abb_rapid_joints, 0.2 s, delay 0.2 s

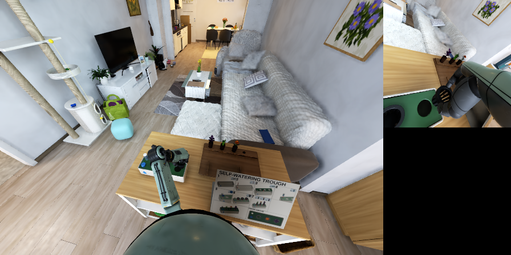R joints -23 11 110 -41 -105 62, 581 69 177, 2 -4 -100, 57 -82 5, 32, tips 19 21 148, 19 90 150, 8 54 76, -14 52 68. Torso joints 705. Base. Camera 137 0 930, 71 0 -70, 0 -100 0
MoveAbsJ [-23.2,10.6,109.6,-40.9,-105.4,61.6], vmax, fine, tool0;
g_MoveTo 31.7;
Set_thumb [19.4,21.1,148.5];
Set_index [19.1,89.7,149.6];
Set_middle [8.1,54.2,75.5];
Set_ring [-13.5,52.0,67.7];
Set_torso [704.7];
Set_base [0.0,0.0,0.0];

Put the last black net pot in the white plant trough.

MoveAbsJ [-25.9,9.8,107.6,-39.3,-102.0,62.2], vmax, fine, tool0;
g_MoveTo 16.2;
Set_thumb [19.9,34.2,146.6];
Set_index [20.7,77.3,147.9];
Set_middle [8.2,53.6,76.1];
Set_ring [-13.5,52.1,67.7];
Set_base [0.1,0.0,0.0];
